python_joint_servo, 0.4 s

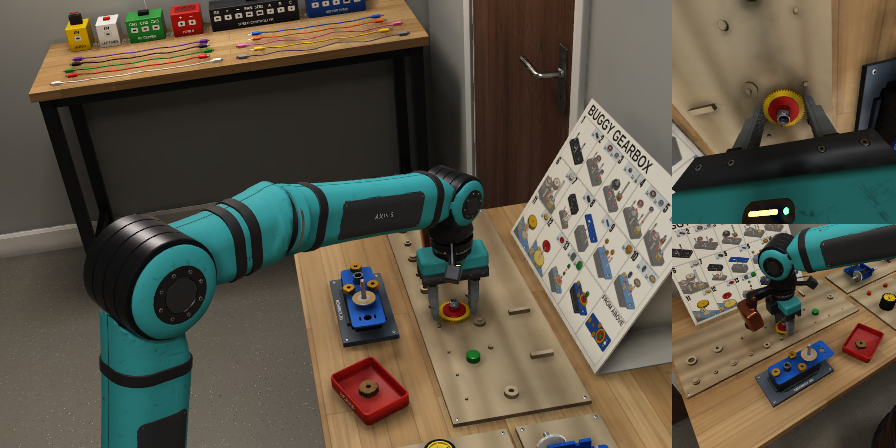R joints 24 10 100 0 69 -53, 688 -276 21, 0 0 -100, -49 87 0, 54. Camera -428 -597 928, 77 36 -53, 37 -93 -10
arm.servo_j([0.415, 0.182, 1.746, 0.002, 1.209, -0.924])
arm.gripper.move(0.054)

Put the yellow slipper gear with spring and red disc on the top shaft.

arm.servo_j([0.385, 0.129, 1.727, 0.002, 1.281, -0.893])
arm.gripper.move(0.044)
